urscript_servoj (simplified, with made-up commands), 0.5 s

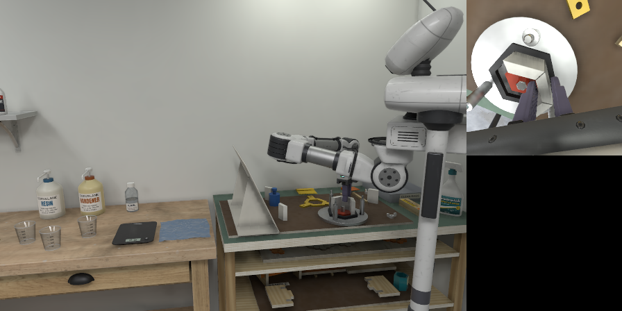R joints -10 100 90 133 -97 -83 -114, 435 -294 910, 1 0 -100, -13 -99 0, 22. Torso joints 630. Base. Camera 89 1214 1416, 50 -84 -21, -86 -51 -3
servoj([-0.1779, 1.7536, 1.5785, 2.3196, -1.6941, -1.4423, -1.9982])
rq_move(205)
set_torso([0.630])
set_base([0.000, 0.000, 0.0000])

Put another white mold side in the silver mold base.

servoj([0.0268, 1.7959, 1.5308, 2.1588, -1.7798, -1.4799, -2.0229])
rq_move(173)
